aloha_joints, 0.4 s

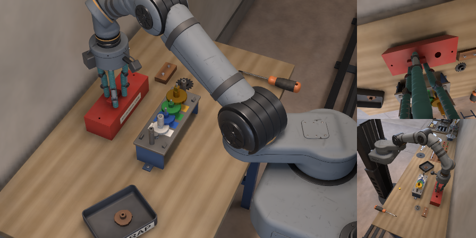R joints -24 46 58 68 -17 64 -69, 641 -117 78, 0 0 -100, 49 -87 0, 41. Torso joints 802. Base. Camera 70 694 1059, 28 -61 -74, -91 -42 0
[-0.411, 0.803, 1.015, 1.179, -0.297, 1.112, -1.209, 0.32, 0.802, 0.000, 0.000, 0.000]

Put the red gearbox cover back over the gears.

[-0.403, 0.794, 1.020, 1.182, -0.294, 1.100, -1.204, 0.10, 0.802, 0.000, 0.000, 0.000]
